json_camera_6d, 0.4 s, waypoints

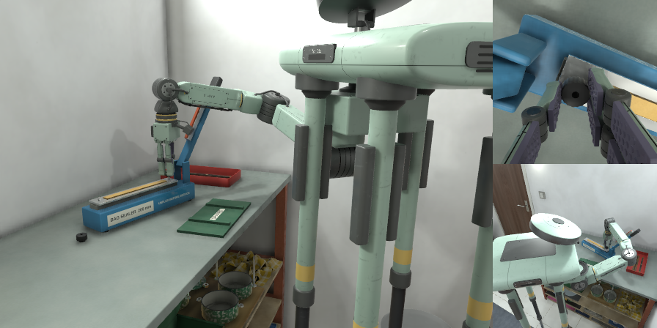R -244 14 1276, -1 97 24, -24 23 -94, 24. Base. Camera 436, 1 -97 -24
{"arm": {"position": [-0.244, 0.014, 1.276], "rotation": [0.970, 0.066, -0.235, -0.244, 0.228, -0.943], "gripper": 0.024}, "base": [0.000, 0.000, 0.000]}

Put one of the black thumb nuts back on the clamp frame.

{"arm": {"position": [-0.244, 0.022, 1.279], "rotation": [0.970, 0.058, -0.237, -0.244, 0.232, -0.942], "gripper": 0.014}, "base": [0.000, 0.000, 0.000]}
